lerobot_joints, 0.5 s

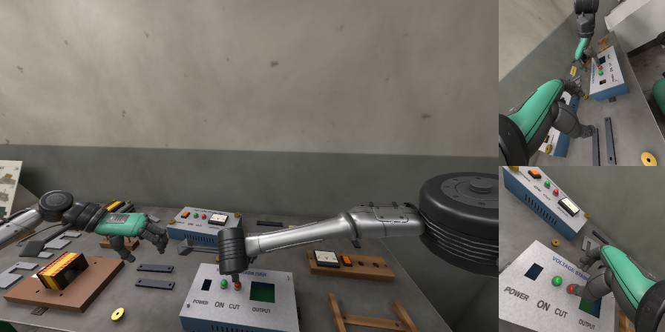R joints 102 10 -110 104 -125 76 -76, 441 84 98, 0 0 -100, 100 0 0, 34, tips 14 21 124, 24 70 125, 6 71 126, -10 40 64, -22 39 56. L joints 0 72 9 103 118 -73 -64, 417 327 161, 9 -22 -97, -32 92 -24, 66, tips 15 -6 125, 24 -87 125, 6 -87 125, -10 -40 66, -21 -39 59. Torso joints 299. Base. Camera 125 11 542, 92 11 -38, 12 -99 -1
{"right_j1.pos": 102.1, "right_j2.pos": 9.6, "right_j3.pos": -109.6, "right_j4.pos": 104.1, "right_j5.pos": -124.6, "right_j6.pos": 75.8, "right_j7.pos": -76.0, "right_grip.pos": 36, "right_thumb_x.pos": 14.3, "right_thumb_y.pos": 21.2, "right_thumb_z.pos": 124.1, "right_index_x.pos": 23.6, "right_index_y.pos": 70.3, "right_index_z.pos": 125.2, "right_middle_x.pos": 6.2, "right_middle_y.pos": 70.7, "right_middle_z.pos": 125.7, "right_ring_x.pos": -10.0, "right_ring_y.pos": 40.5, "right_ring_z.pos": 63.8, "right_little_x.pos": -21.8, "right_little_y.pos": 39.4, "right_little_z.pos": 55.5, "left_j1.pos": 0.4, "left_j2.pos": 72.3, "left_j3.pos": 8.7, "left_j4.pos": 103.3, "left_j5.pos": 118.4, "left_j6.pos": -72.9, "left_j7.pos": -64.2, "left_grip.pos": 69, "left_thumb_x.pos": 15.2, "left_thumb_y.pos": -6.0, "left_thumb_z.pos": 124.6, "left_index_x.pos": 23.7, "left_index_y.pos": -87.1, "left_index_z.pos": 125.3, "left_middle_x.pos": 6.4, "left_middle_y.pos": -87.4, "left_middle_z.pos": 125.2, "left_ring_x.pos": -9.9, "left_ring_y.pos": -40.3, "left_ring_z.pos": 66.3, "left_little_x.pos": -21.1, "left_little_y.pos": -39.1, "left_little_z.pos": 59.4, "t1.pos": 298.9, "forward.pos": 0.0, "left.pos": 0.0, "turn_left.pos": 0.0}

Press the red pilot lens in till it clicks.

{"right_j1.pos": 100.4, "right_j2.pos": 8.8, "right_j3.pos": -111.4, "right_j4.pos": 102.5, "right_j5.pos": -126.5, "right_j6.pos": 74.5, "right_j7.pos": -75.3, "right_grip.pos": 34, "right_thumb_x.pos": 15.2, "right_thumb_y.pos": 22.6, "right_thumb_z.pos": 124.2, "right_index_x.pos": 23.6, "right_index_y.pos": 70.4, "right_index_z.pos": 125.2, "right_middle_x.pos": 6.1, "right_middle_y.pos": 70.0, "right_middle_z.pos": 125.7, "right_ring_x.pos": -10.0, "right_ring_y.pos": 40.3, "right_ring_z.pos": 65.5, "right_little_x.pos": -21.3, "right_little_y.pos": 39.3, "right_little_z.pos": 59.1, "left_j1.pos": 2.3, "left_j2.pos": 72.5, "left_j3.pos": 6.8, "left_j4.pos": 102.5, "left_j5.pos": 118.6, "left_j6.pos": -72.9, "left_j7.pos": -64.4, "left_grip.pos": 69, "left_thumb_x.pos": 15.3, "left_thumb_y.pos": -6.0, "left_thumb_z.pos": 124.6, "left_index_x.pos": 23.6, "left_index_y.pos": -87.3, "left_index_z.pos": 125.3, "left_middle_x.pos": 6.4, "left_middle_y.pos": -87.5, "left_middle_z.pos": 125.2, "left_ring_x.pos": -10.0, "left_ring_y.pos": -40.4, "left_ring_z.pos": 66.0, "left_little_x.pos": -20.8, "left_little_y.pos": -39.0, "left_little_z.pos": 59.4, "t1.pos": 298.1, "forward.pos": 0.1, "left.pos": 0.0, "turn_left.pos": 0.0}
